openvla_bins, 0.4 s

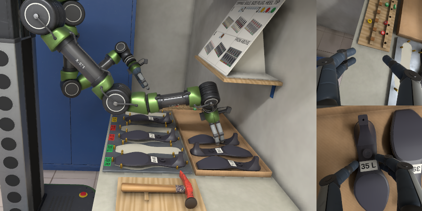R 252 140 1161, 30 91 30, 7 29 -95, 40, tips 0 -32 145, 12 21 147, -12 30 146. L -69 -109 1520, 49 80 34, 24 25 -94, 58, tips 0 39 146, 12 -37 147, -12 -37 147. Base. Camera 1321, 9 -94 -33

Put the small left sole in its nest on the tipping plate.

128 115 123 128 128 128 50 128 131 127 128 124 127 128 125 127 128 128 128 128 128 128 118 128 128 128 128 128 128 128 128 128 128 128 128
